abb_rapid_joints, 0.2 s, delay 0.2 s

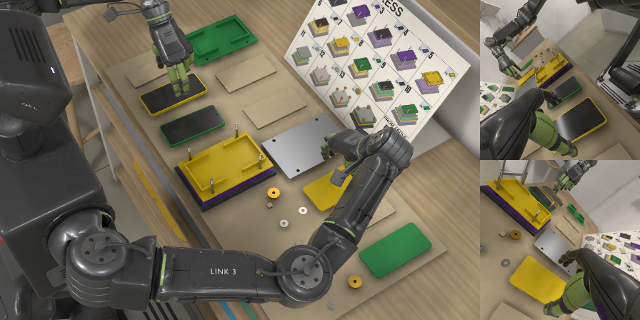R joints 77 32 -69 62 106 -76 -69, 589 -155 69, 11 1 -99, -2 100 1, 83, tips 15 -2 124, 23 96 125, 7 96 125, -10 41 66, -22 39 60. L joints 56 69 -53 105 112 -78 -59, 398 268 73, 0 0 -100, 0 100 0, 89, tips 15 5 125, 24 -99 126, 7 -99 126, -10 -40 66, -22 -39 59. Torso joints 336. Base. Camera 3 -709 1191, 30 50 -81, 85 -52 0
T_ROB_R: MoveAbsJ [76.9,32.4,-69.1,61.5,105.5,-75.8,-69.4], vmax, fine, tool0;
T_ROB_R: g_MoveTo 83.1;
T_ROB_R: Set_thumb [15.0,-2.5,124.4];
T_ROB_R: Set_index [23.4,95.6,125.3];
T_ROB_R: Set_middle [6.6,95.7,125.0];
T_ROB_R: Set_ring [-9.9,40.6,65.6];
T_ROB_R: Set_little [-21.6,39.2,59.6];
T_ROB_L: MoveAbsJ [56.4,68.9,-53.1,105.4,111.8,-77.9,-59.3], vmax, fine, tool0;
T_ROB_L: g_MoveTo 89.3;
T_ROB_L: Set_thumb [15.5,5.3,124.9];
T_ROB_L: Set_index [23.6,-99.0,125.6];
T_ROB_L: Set_middle [6.9,-99.1,125.8];
T_ROB_L: Set_ring [-9.7,-40.3,65.9];
T_ROB_L: Set_little [-21.5,-39.2,59.2];
Set_torso [335.6];
Set_base [0.0,0.0,0.0];

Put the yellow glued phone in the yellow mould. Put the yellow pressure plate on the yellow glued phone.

T_ROB_R: MoveAbsJ [76.9,32.4,-69.1,61.5,105.5,-75.9,-69.4], vmax, fine, tool0;
T_ROB_R: g_MoveTo 83.4;
T_ROB_R: Set_thumb [14.9,-2.5,124.3];
T_ROB_R: Set_middle [6.7,95.5,125.0];
T_ROB_R: Set_ring [-9.9,40.6,65.3];
T_ROB_R: Set_little [-21.3,38.9,59.3];
T_ROB_L: MoveAbsJ [56.4,68.7,-53.2,105.7,111.4,-77.7,-58.9], vmax, fine, tool0;
T_ROB_L: Set_thumb [15.6,4.7,124.9];
T_ROB_L: Set_middle [6.9,-98.4,125.8];
T_ROB_L: Set_ring [-9.8,-40.4,66.1];
T_ROB_L: Set_little [-21.3,-39.1,59.1];
Set_base [0.1,0.0,0.0];
